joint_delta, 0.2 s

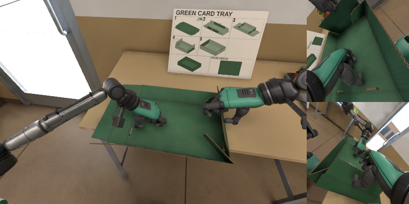R joints 30 38 -17 110 89 -85 -51, 432 -121 906, 1 25 -97, 5 97 25, 25, tips 16 19 106, 16 75 108, 6 43 74, -10 40 66, -22 39 60. L joints 40 45 -47 109 71 -67 -33, 438 96 797, 0 5 -100, -24 97 5, 25, tips 18 -19 106, 17 -74 105, 6 -44 74, -10 -40 66, -21 -39 60. Torso joints 232. Base. Head 10 40. Camera 139 16 1282, 66 14 -74, 18 -98 -2

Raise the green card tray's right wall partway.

R508527537491542470491499t500500500i500500500m499500500r499500500l500500500 L500491484483483495500507t499500500i498486507m500501500r499500500l500500500 T499 B500500500 E500500
